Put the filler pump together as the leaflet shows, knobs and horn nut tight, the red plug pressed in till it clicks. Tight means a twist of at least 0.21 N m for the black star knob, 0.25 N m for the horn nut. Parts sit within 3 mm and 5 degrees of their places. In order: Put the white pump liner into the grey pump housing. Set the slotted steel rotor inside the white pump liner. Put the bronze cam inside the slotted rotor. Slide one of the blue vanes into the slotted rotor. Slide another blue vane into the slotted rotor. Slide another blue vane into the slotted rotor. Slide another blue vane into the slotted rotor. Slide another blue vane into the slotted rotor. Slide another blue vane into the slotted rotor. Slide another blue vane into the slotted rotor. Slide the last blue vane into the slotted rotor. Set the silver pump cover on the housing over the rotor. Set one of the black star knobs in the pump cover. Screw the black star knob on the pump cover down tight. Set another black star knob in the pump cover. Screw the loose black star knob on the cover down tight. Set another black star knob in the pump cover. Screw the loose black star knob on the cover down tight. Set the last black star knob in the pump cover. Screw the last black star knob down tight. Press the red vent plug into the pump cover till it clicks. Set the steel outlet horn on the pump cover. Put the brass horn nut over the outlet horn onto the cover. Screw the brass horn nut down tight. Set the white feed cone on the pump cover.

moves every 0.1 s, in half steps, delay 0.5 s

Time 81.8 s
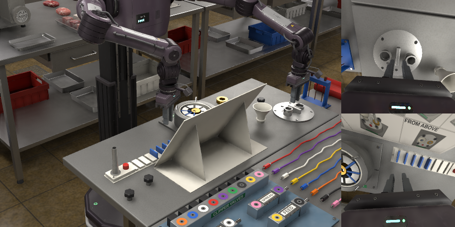C529 R500729639500600500447500415021e437625618 L640737707500600500427500432021e584640750

R497510497
hold
hold
hold
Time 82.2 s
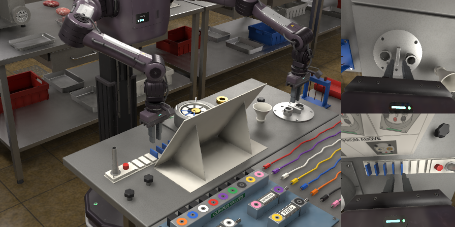C529 R489736617500600500427500432021e424629617 L639737707500600500427500432021e584640750

hold
hold
hold
R500500503
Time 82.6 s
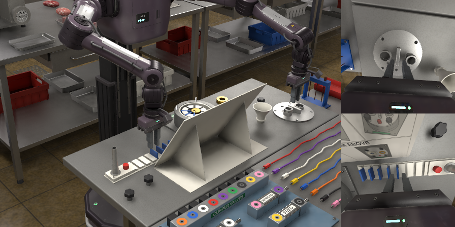C529 R488738616500600500426500433021e425629617 L640737708500600500427500432021e584640750

hold
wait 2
R496510502
R496524502500502500500
R499530501
